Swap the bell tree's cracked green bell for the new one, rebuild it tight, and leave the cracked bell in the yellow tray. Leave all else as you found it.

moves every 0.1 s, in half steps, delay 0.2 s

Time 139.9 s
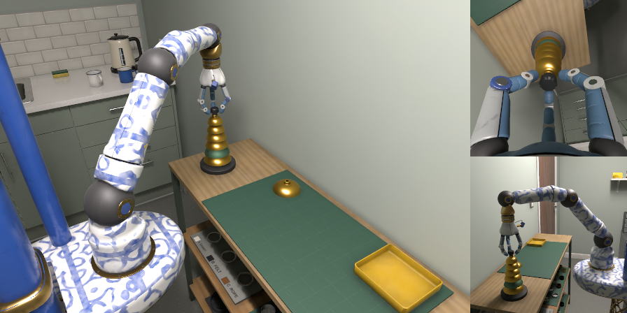C531 R480616531500600500418500557038t500473647i523513647m477514647e450558455

R500500500500616500500
R500500500500616500500
R498500499500616500500
R500500500500616500500
R500500500500616500500
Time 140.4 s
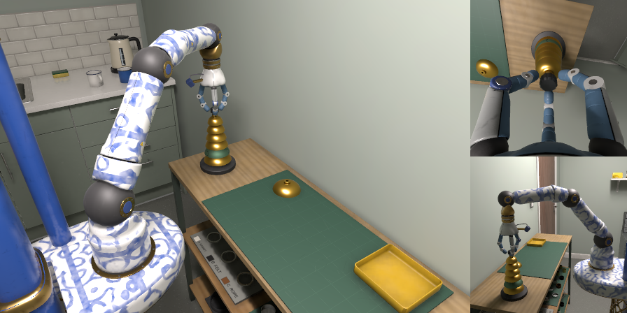C531 R480616531500600500508500600038t500473647i523513647m477514647e447557457

R501498498500616500500
R501498498500616500500
R500500500500616500500
R500500500500614500500
R500500500500616500500
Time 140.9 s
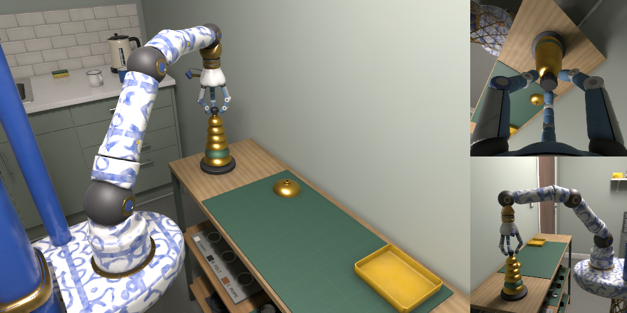C531 R480616531500600500590500543038t500473647i523513647m477514647e443558458

R500498500501616498500
R500500500501616498500
R498500499500614500500
R501500498500616500500t500503500i497498500m503498500
R501500498500616500500t500505500i495497500m505497500e481506513
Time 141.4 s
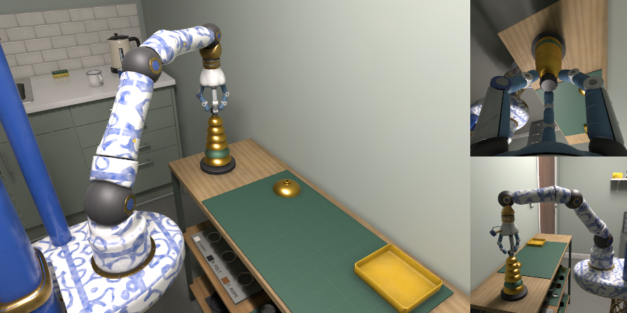C531 R480616531500600500588500452038t500473647i523513647m477514647e440558460

R500500500500608500500t500505500m505497500
R499498502500570500500t500505500i495497500m505497500
Rt500503500i495497500m505497500
Rt500502499i497499499m502498499
Rt500506497i491496495m508494495
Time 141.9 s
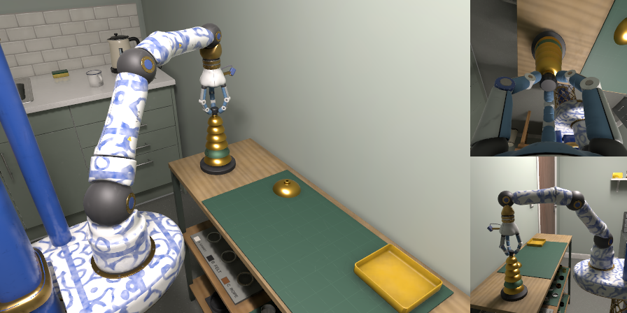C531 R480616531500600500515500401028t500478647i519511647m481511647e437559462

R500500500498492499500t500511495i485493492m514491492
R500500500500454500500t500514494i482491490m517489490
R500498500500412500500t500513494i483491491
R500498497500388500500
R498498499500384500500
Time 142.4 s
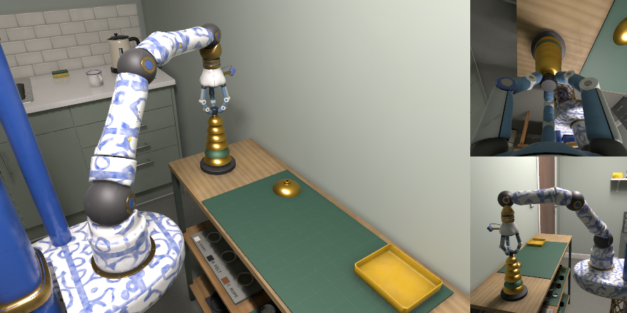C531 R480616531500600500526500403024t500480646i517510646m482510647e437559462

R498498499500384500500m517491491
R500498500500384500500
R501498498500382500500
R501498498499382502500
R500498500499384502500
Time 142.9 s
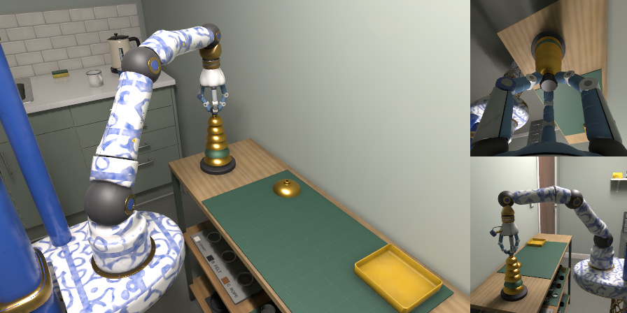C531 R480616531500600500596500472024t500480646i517510646m482510647e441558460

R500498500500384500500
R501498498500384500500
R501498498500386500500
R500498500499384502500
R500498500499384502500
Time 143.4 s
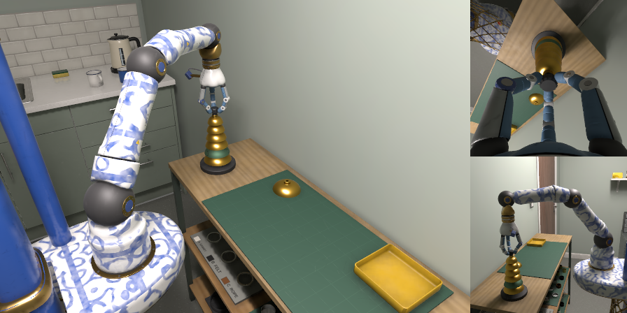C531 R480616531500600500564500576024t500480646i517510646m482510647e445557457

R500498500500384500500
R500498500500384500500
R500498500500384500500
R500498500500384500500
R500498500500384500500
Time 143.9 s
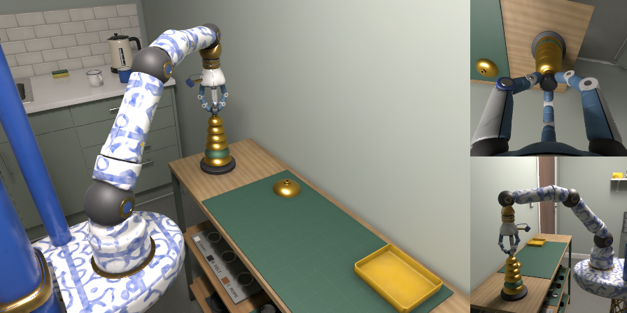C531 R480616531500600500467500594024t500480646i517510646m482510647e449558456

R500498500500384500500
R500498500500384500500
R500498500500384500500
R500498500500384500500e508502499
R500498500500384500500t500509496i488492494m514493493
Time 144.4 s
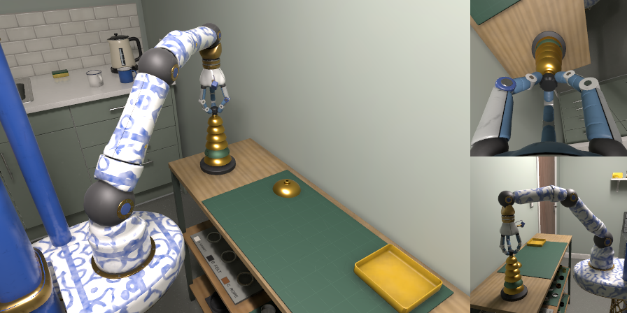C531 R480616531500600500402500518024t500480646i517510646m482510647e453558454

R499498502500384500500t500503499i496497498m505498498
R500498500500392500500t500499500i500501500m499500500
R500498500500430500500t500499500i501501500m499500500
Rt500498500i501501500m498501500
Rt500498500i502500500
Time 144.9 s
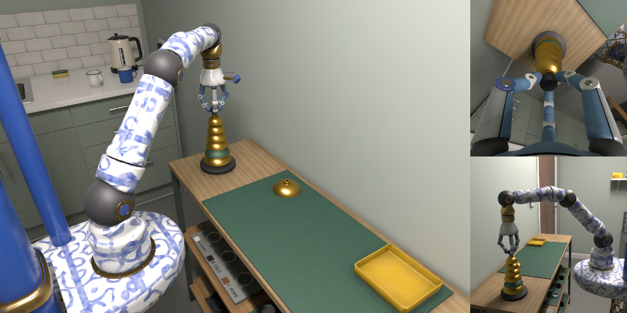C531 R480616531500600500426500433026t500479647i518511647m482511647e456559453

Rt500496500i504502500m496503500
hold
hold
R500500500500546500500t500499500
R500500500500592500500
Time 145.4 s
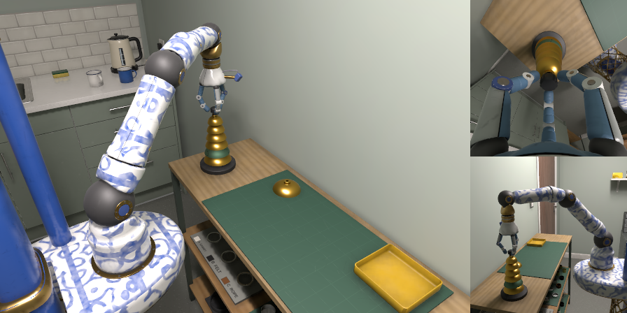C531 R480616531500600500434500425035t500474647i522513647m478513647e456559453

R498498499500614500500
R500498500500616500500
R500500500500616500500
R500500500500616500500
R498500499500616500500
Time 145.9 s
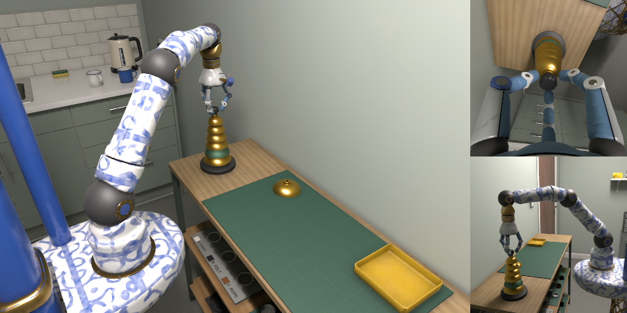C531 R480616531500600500400500498038t500473647i523514647m477514647e452558454

R500498500500616500500
R501500498500616500500
R500500500500616500500
R500500500500616500500
R500500500500616500500
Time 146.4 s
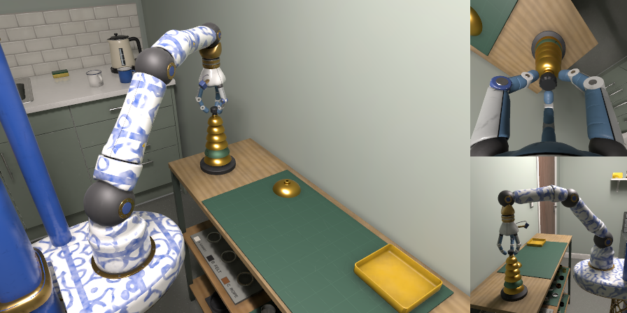C531 R480616531500600500448500585038t500473647i523514647m477514647e449557456

R500500500500616500500
R501498498500616500500
R501500498500616500500
R500500500500616500500
R500500500500616500500
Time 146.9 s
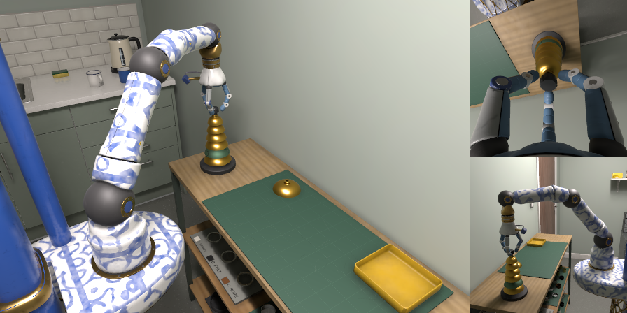C531 R480616531500600500539500592038t500473647i523514647m477514647e446558457

R500500500501616498500
R500498500501616498500
R500498500500616500500
R500500500500616500500
R501500498501616498500
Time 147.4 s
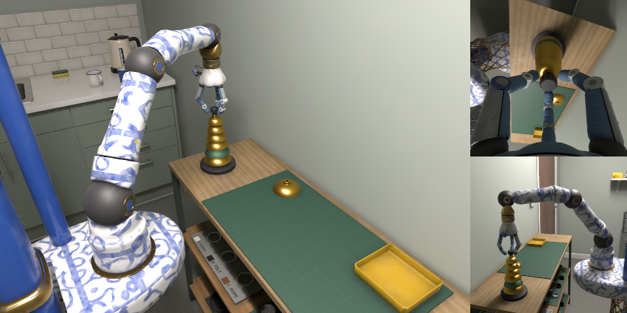C531 R480616531500600500600500502038t500473647i523514647m477514647e442558459

R498500499501616498500
R500500500500614500500t500503500i497498500m503498500
R500500500500616500500t500505500i495497500m505497500
R500500500500608500500t500505500i495497500m505497500
R500498497501570498500t500505500i495497500m505497500
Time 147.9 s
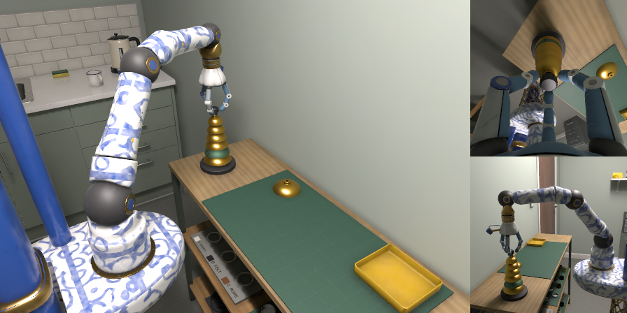C531 R480616531500600500553500415035t500475647i522513647m478513647e438559461

Rt500503500i495497500m505497500
R500498500500504500500t500502500i497499499m502499499
Rt500507497i491496496m508495496
Rt500512494i485493491m514492492
R501500498500492500500t500514493i482490490m517489490
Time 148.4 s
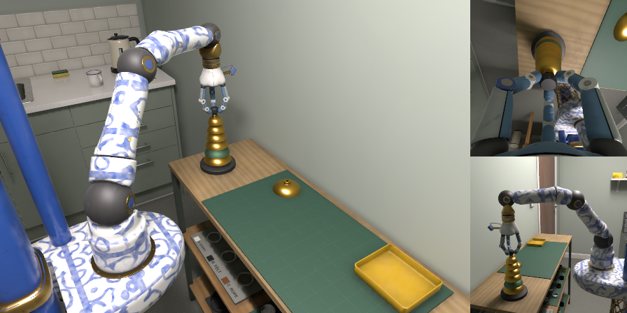C531 R480616531500600500514500401027t500478647i519510648m482511648e437559462

R501498498500454500500e500498500
R500498500500412500500
R500498500500388500500i484490491m517491491
R500498500500384500500
R498498499500384500500
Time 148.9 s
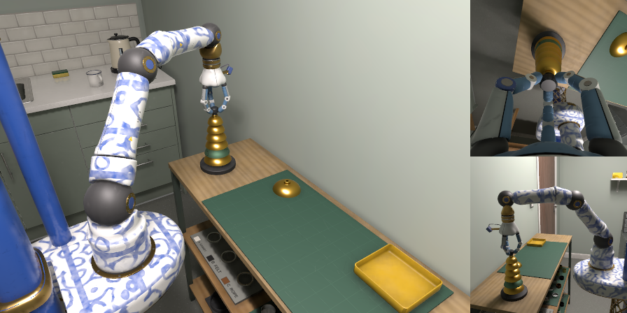C531 R480616531500600500544500410024t500480646i517511647m482509647e438559462

R498498499500384500500
R501498498499384502500
R500498500499384502500
R500498500500382500500
R501498498502384501500i485489491m518492491
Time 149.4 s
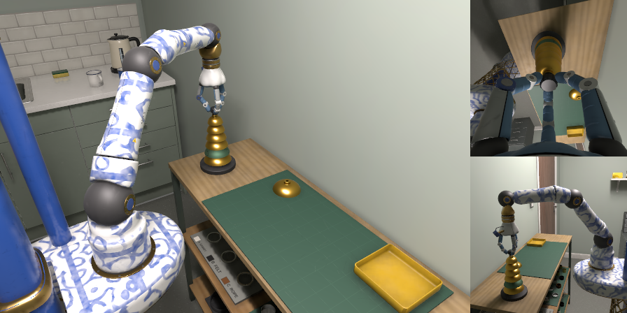C531 R480616531500600500600500503024t500480646i517510647m482509647e442558459

R500498500500384500500
R500498500500384500500
R500498500500384500500
R500498500499384502500
R500498500499384502500
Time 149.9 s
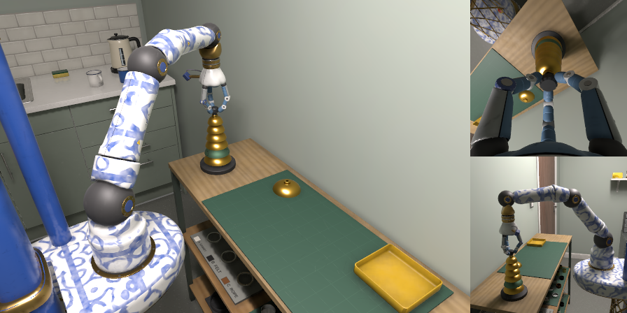C531 R480616531500600500547500588024t500480646i517510647m482510647e446557457

R500498500500384500500
R500498500500384500500
R500498500500384500500
R500498500500384500500
R500498500500384500500
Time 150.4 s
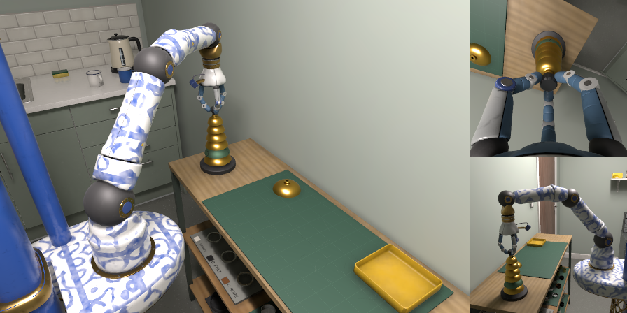C531 R480616531500600500448500585024t500480646i517510647m483510647e450558455

R498498499500384500500
R498500499500384500500
R500500500500384500500
R500500500500384500500e508502499
R500500500500384500500
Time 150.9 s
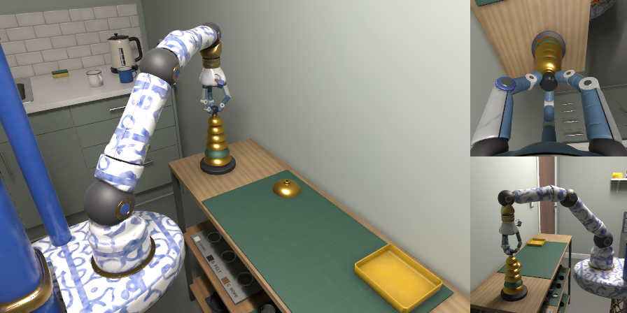C531 R480616531500600500400500508024t500480646i518509647m483511647e453558454

R498498499500392500500
R500496500500432500500i483491491m516490491
R500494500500474500500
hold
R500498500500500500500
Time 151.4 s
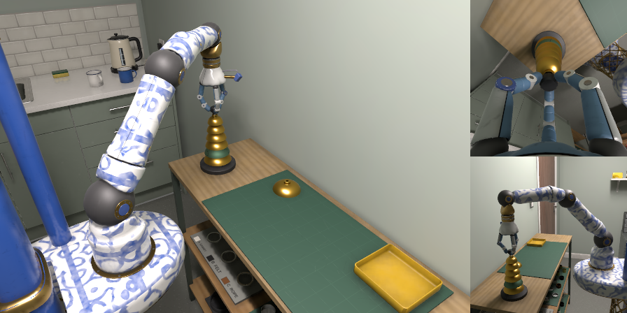C531 R480615531500600500434500425024t500480646i518509647m483511647e456559454

hold
hold
R500492500
R501486496500502500500
R501482478500512500500i483492491m516489491
R503482458500524500500
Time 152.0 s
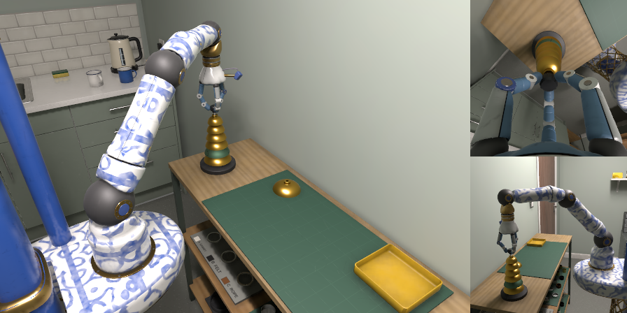C531 R480614531500600500434500425024t500480646i518509647m483510647e456559454

R505486442500534500500
R506494435500538500500
R505500432500538500500
R505504432500540500500
R505510432499540502500
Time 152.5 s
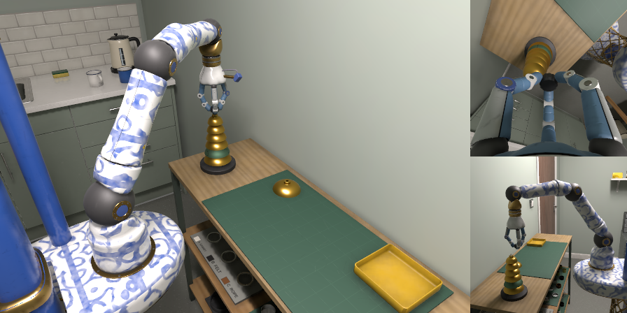C531 R481611518500600500417500444024t500480646i517510647m483510647e453551444

R506516435499540502500
R505522439499538502500
R505528446498538499500
R503532455498540499500
R504534461499540502500
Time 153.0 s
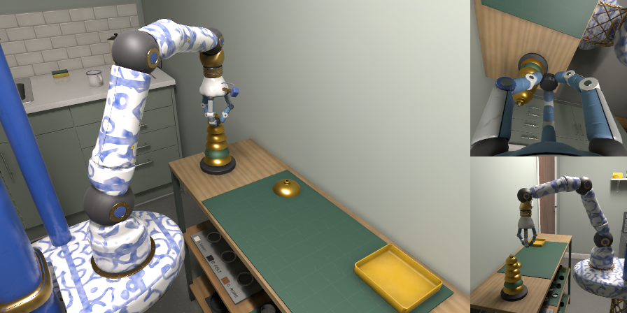C531 R482616500500600501402500480024t500480646i517510647m483510647e445542429

R503540462499538502500
R503546462500538500500
R503550462498540499500
R504552461498540499500
R504554461500540500500
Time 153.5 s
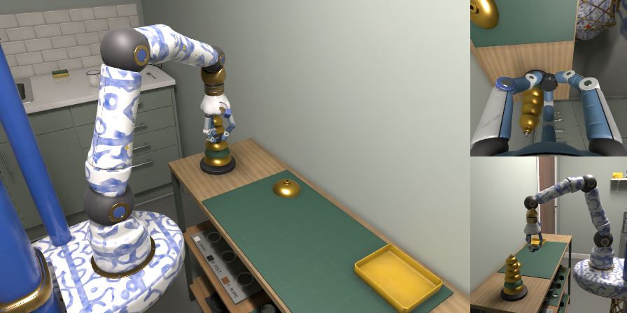C531 R483628490500600500401500516024t500480646i517510646m483510647e443540425

R502554460500538500500
R503552462500538500500
R503552462500540500500
R503552462500540500500
R501552461500538500500
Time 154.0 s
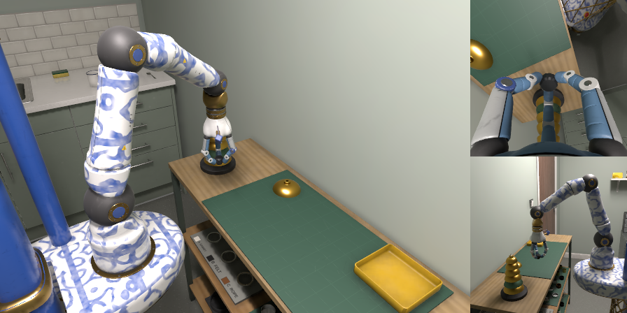C531 R484642480500600500413500549024t500480646i517510646m483510647e442540423

R503552462500538500500
R503550465500540500500
R502548470500540500500
R500550476500538500500
R501560481498538499500
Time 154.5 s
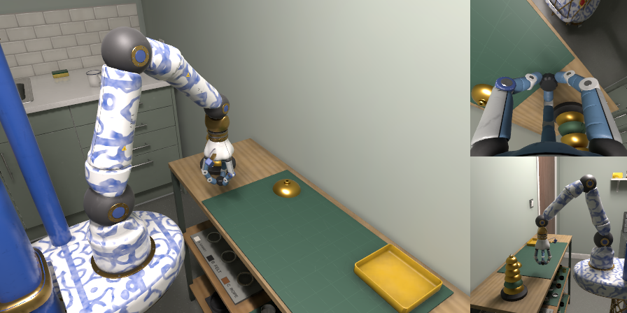C531 R485654472500600500433500574024t500480646i517510646m483510647e444540424

R501566488498536499500
R499552494500524500500
R500532497t500510496i488493494m513493493
R500514500t500503499i496497498m505497498
R500504500t500499500i501500500m499500500
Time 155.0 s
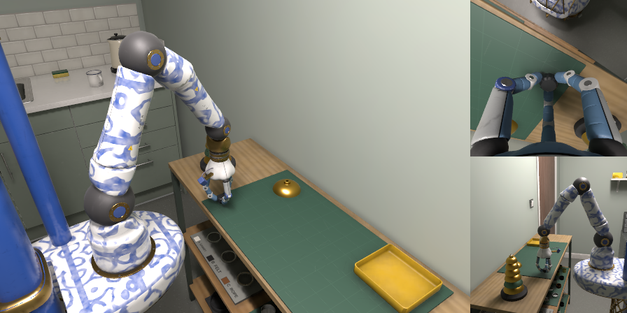C531 R485669469499600500456500590024t500480646i517510646m483510647e450544429

Rt500499500i501501500m499500500
Rt500499500i501501500m499501500
Rt500498500i501501500m498501500
Rt500495500i504503500m495503500
Ri504502500
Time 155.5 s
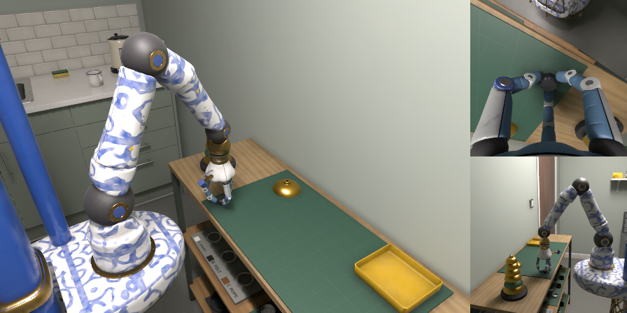C531 R485670469500600500456500590029t500477647i520511647m480511647e451544430

Rt500498500m497502500
hold
hold
R500496500
R500494500
hold
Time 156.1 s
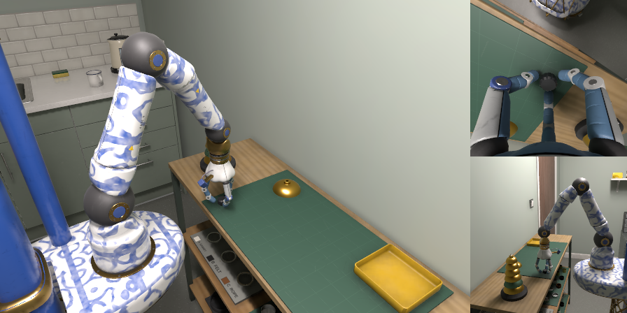C531 R485670469500600500456500590038t500473647i524513647m476514647e451544430

hold
hold
R500454500
R500408503
R499386514500498500500
R498392530500494500500t500503500i497498500m504498500
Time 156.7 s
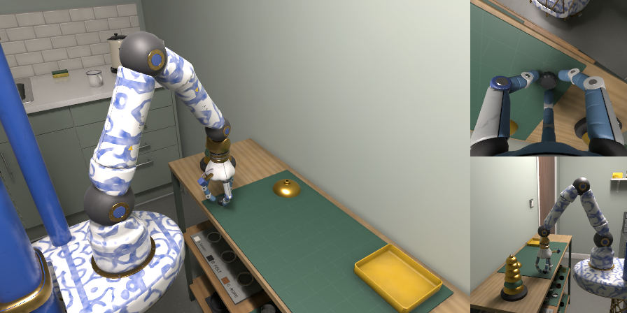C531 R485666469500600500456500590038t500473647i524513647m476514647e449543428

R497402552500490500500t500503499i496498498m504498498
R495408568500486500500t500507497i490495496m509495496
R495412578499486502500t500501499i498499499m502499499
R495416578499486502500t500504499i494497498m506496498
R494416580500484500500t500508498i491495496m510494496
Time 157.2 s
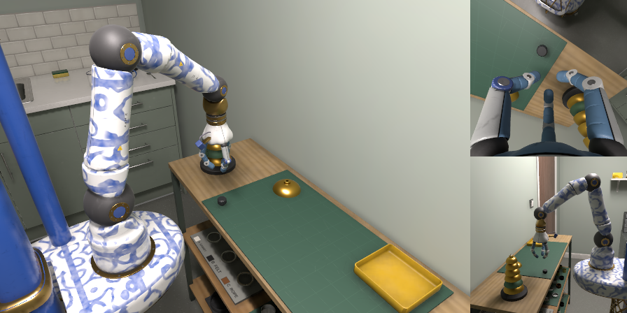C531 R484637480501600500449500586025t500479645i517510645m482510645e440539422

R494420582500484500500t500510496i488493494m513493494
R493430591500484500500t500497501i503502502m497502502
R491444600502484501500t500492503i510506505m490506505
R491462607502484501500t500492504
R490478612500484500500
